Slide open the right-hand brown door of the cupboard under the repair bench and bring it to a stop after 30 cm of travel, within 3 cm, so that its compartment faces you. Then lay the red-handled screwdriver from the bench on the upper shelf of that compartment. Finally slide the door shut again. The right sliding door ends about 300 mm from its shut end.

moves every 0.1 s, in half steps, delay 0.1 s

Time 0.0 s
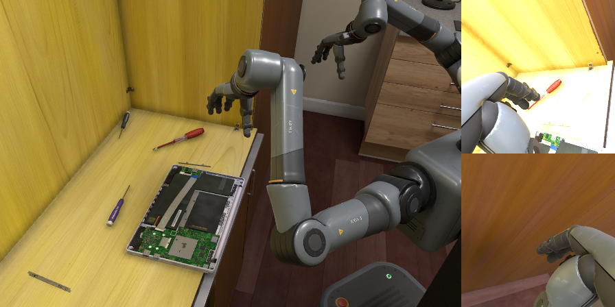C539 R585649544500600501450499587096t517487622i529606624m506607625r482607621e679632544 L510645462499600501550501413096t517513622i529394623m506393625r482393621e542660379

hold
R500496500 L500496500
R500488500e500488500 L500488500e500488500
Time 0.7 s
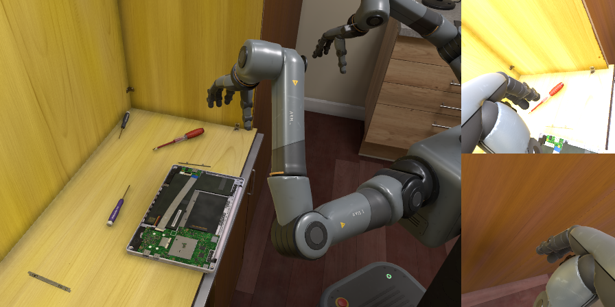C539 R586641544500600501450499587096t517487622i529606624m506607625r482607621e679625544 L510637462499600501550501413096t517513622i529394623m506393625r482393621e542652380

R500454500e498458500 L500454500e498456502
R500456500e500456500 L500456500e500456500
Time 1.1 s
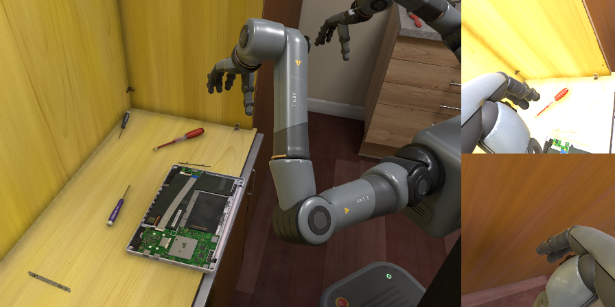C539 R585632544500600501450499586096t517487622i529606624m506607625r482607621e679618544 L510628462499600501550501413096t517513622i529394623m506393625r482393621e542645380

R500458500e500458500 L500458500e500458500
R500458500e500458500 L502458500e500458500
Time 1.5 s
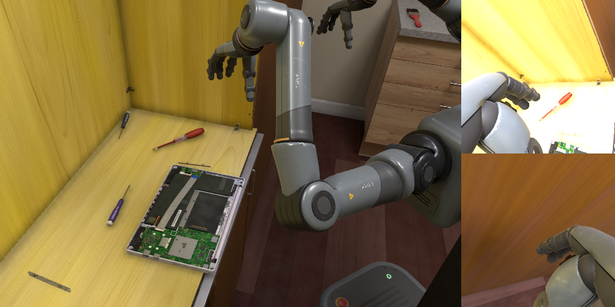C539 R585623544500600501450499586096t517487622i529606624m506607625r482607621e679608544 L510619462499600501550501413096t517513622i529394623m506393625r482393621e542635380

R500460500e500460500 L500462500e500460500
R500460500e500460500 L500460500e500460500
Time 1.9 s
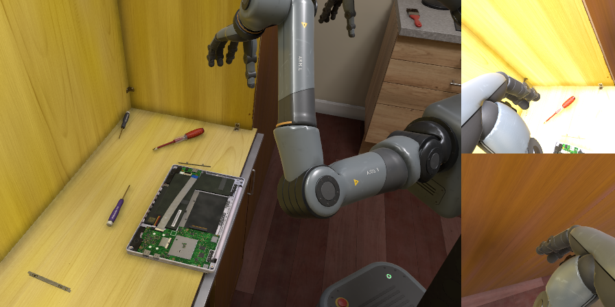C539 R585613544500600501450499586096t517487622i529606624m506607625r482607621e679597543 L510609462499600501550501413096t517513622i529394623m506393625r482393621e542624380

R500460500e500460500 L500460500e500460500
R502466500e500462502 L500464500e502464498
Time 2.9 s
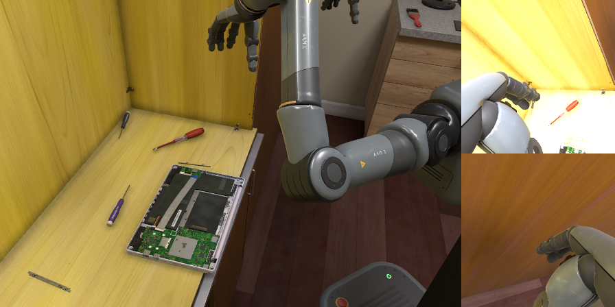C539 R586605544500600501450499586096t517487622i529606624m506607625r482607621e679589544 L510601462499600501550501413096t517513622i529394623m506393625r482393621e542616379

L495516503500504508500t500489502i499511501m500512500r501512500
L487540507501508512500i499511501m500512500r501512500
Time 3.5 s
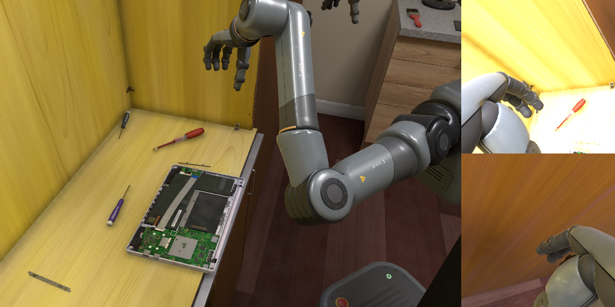C539 R586605544500600501450499587096t517487622i529606624m506607625r482607621e679589544 L504618465487599503543509410067t517496624i527414625m506412625r484413621e545625375

L477604527506506511500t500489500i499512500m500512500r501512500e525538474
L482602530506506511500t500490500i500505500m500505500r500505500
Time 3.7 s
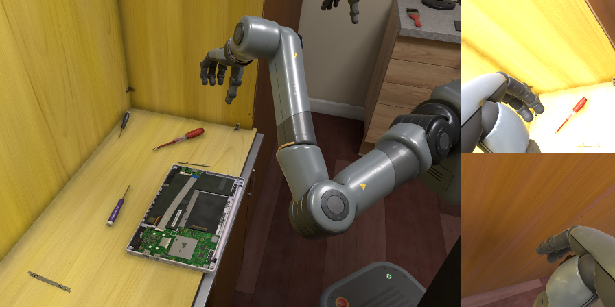C539 R585605544500600501450499586096t517487622i529606624m506607625r482607621e679589544 L500632469481598506539513409050t517488624i526422625m506421625r485422621e548632372

L487602533506508511500t500492500i500505500m500505500r500505500
L492602539506508511500t500498500i500503500m500502500
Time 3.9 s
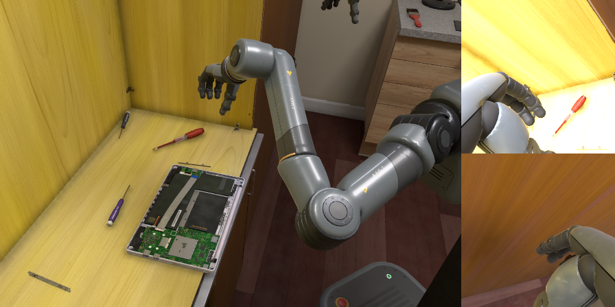C539 R586605544500600501450499586096t517487622i529606624m506607625r482607621e679588544 L499641472478597508537516409044t517484624i526424625m506424625r485424621e549633371

L497602542506508511500t501488498i499511498m500506499
L508598547506508511500t500498500i500501500m500502500
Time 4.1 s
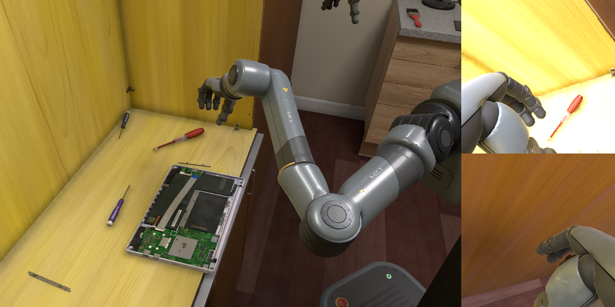C539 R586605544500600501450499586096t517487622i529606624m506607625r482607621e679588544 L498655478474596512532520408037t517480624i526428625m506426624r485426621e551637370

L519594551506508511500t500490498i500505499m500503499
L530588557505510513500t499503501i500496501m500499501
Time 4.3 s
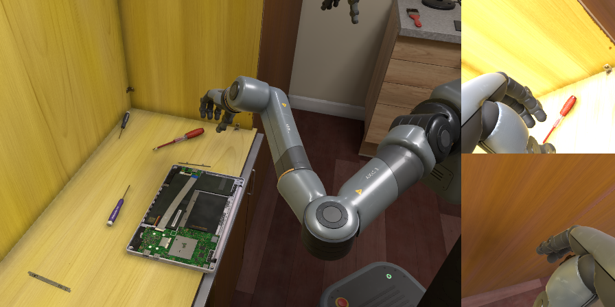C539 R585605544500600501450499587096t517487622i529606624m506607625r482607621e679588544 L499663482471595514530522407031t518477623i526430624m506428624r485427621e551638370

L544580562503510516500m500499500
L558568563503510516500
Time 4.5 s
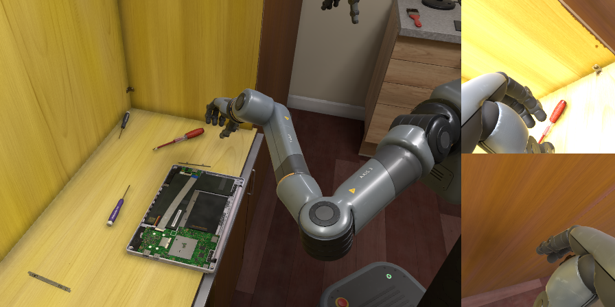C539 R586605544500600501450499587096t517487622i529606624m506607625r482607621e679588544 L503672488467593516525525406030t517476623i526430624m506428624r485427621e550641372

L570556563502512518500i500498500
L580548561498512521500t500501500
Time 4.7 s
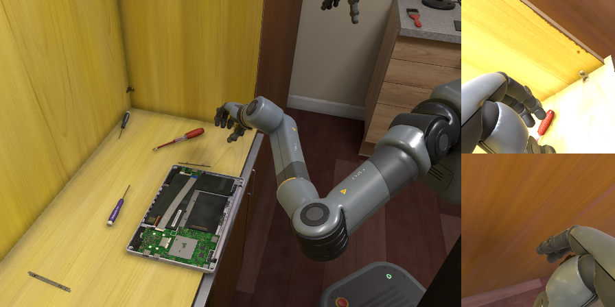C539 R585605544500600501450499587096t517487622i529606624m506607625r482607621e679588544 L509679496462591518519527406035t517479624i526428625m506427624r485427621e549645375

L586540560497512523500
L589538555497512525500
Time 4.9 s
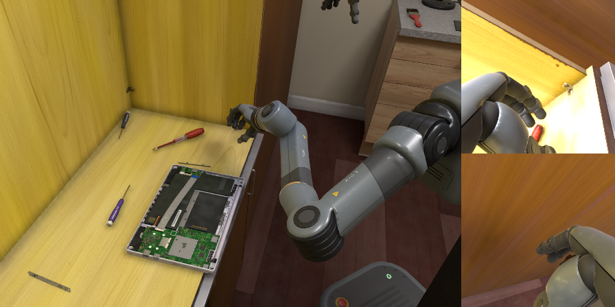C539 R586605544500600501450499587096t517487622i529606624m506607625r482607621e679588544 L518684502455587518513527405035t517479624i526427625m506427624r485427621e549652380

L592540550496512528500
L591544544494514530500
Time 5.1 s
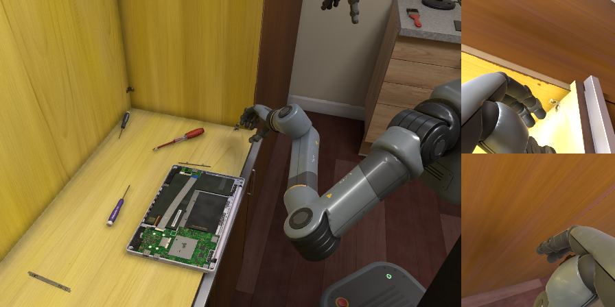C539 R586605544500600501450499587096t517487622i529606624m506607625r482607621e679588544 L531690510445581519504526403036t516479624i526427625m506427624r485427621e550663388

L586550537492514532500
L576560531493512534500
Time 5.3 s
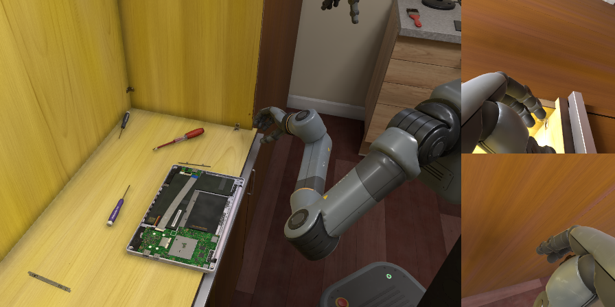C539 R586605544500600501450499587096t517487622i529606624m506607625r482607621e679588544 L538693513439576520498524403036t517479624i526427625m506427624r485427621e551667391

L564570523493512534500e525542533
L550580516493512536500e523532524
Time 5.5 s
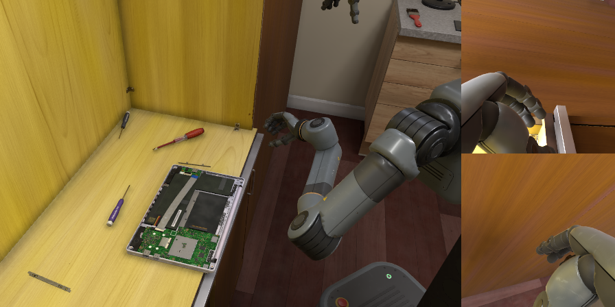C539 R586605544500600501450499587096t517487622i529606624m506607625r482607621e679588544 L545700517430568520491520402036t517479624i526427625m506427624r485427621e554673396

L537588511493512536500
L524598505495512534500
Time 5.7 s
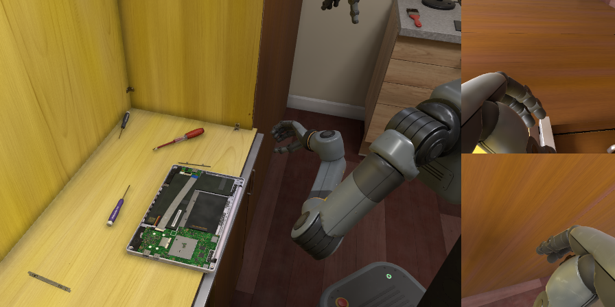C539 R586605544500600501450499587096t517487622i529606624m506607625r482607621e679588544 L550709518422558522484516402036t517479624i526427625m506427624r485427621e557677399

L511606502495512534500
L499612496495510534500e511516522
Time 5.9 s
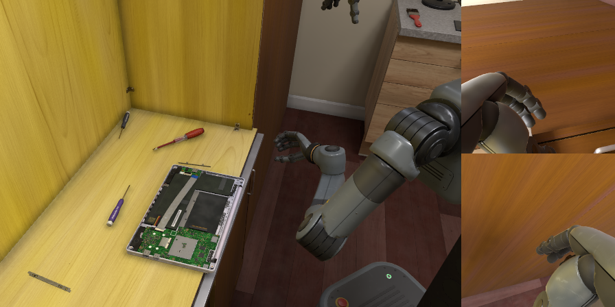C539 R586605544500600501450499586096t517487622i529606624m506607625r482607621e679588544 L552723519414545525477510403036t517479624i526427625m506427624r485427621e562681401

L487612495496510531500
L476606495498510527500
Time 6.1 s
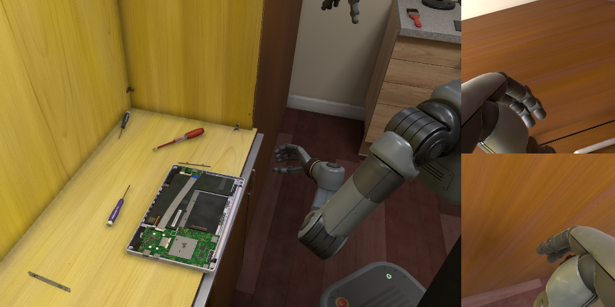C539 R586605544500600501450499586096t517487622i529606623m506607625r482607621e679588544 L551735518410535527473505404036t517479624i526427625m506427624r485427621e562683405

L468596494498508521500
L467572497499506515500
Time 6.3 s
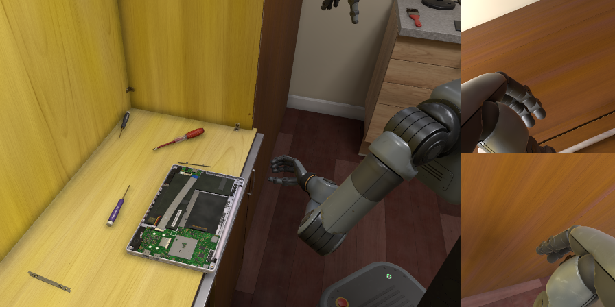C539 R586605544500600501450499586096t517487622i529606624m506607625r482607621e679588544 L549743518409529529470503405036t517479624i526427625m506427624r485427621e563683407

L467546499498504511500
L478522501
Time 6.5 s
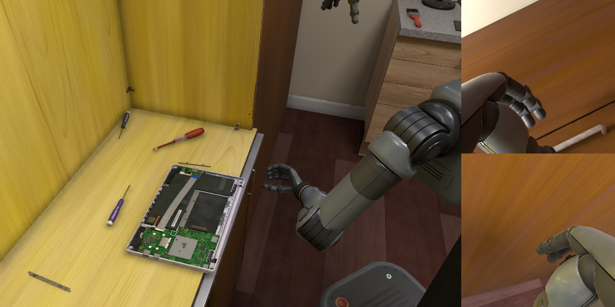C539 R586605544500600501450499587096t517487622i529606624m506607625r482607621e679588544 L545750518408524531468501405036t517479624i526427625m506427624r485427621e563684410

L490508500
hold
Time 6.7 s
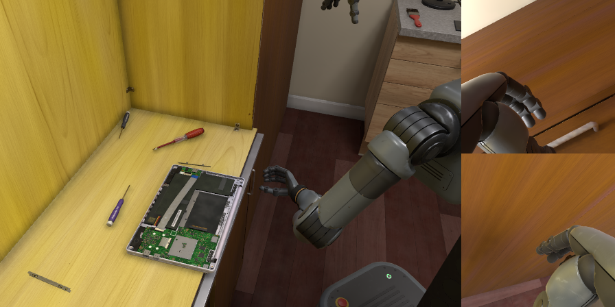C539 R586605544500600501450499587096t517487622i529606624m506607625r482607621e679588544 L543752518408523531468500405036t517479624i526427625m506427624r485427621e562684412

hold
hold
L490500502
